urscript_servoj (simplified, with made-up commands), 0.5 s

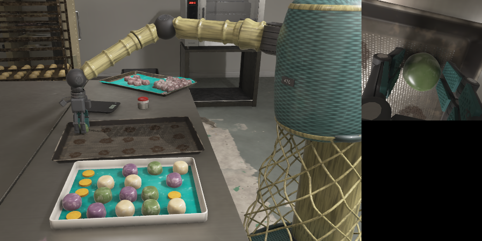R joints 98 54 52 66 108 64 -151, 833 -617 28, 0 0 -100, -39 -92 0, 63. Torso joints 689. Base. Camera 1046 842 614, -41 -83 -37, -90 44 1
servoj([1.7153, 0.9437, 0.9022, 1.1550, 1.8927, 1.1163, -2.6322])
rq_move(112)
set_torso([0.689])
set_base([0.000, 0.000, 0.0000])

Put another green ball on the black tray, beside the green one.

servoj([1.7393, 0.9517, 0.9014, 1.1690, 1.8881, 1.1350, -2.6264])
rq_move(109)
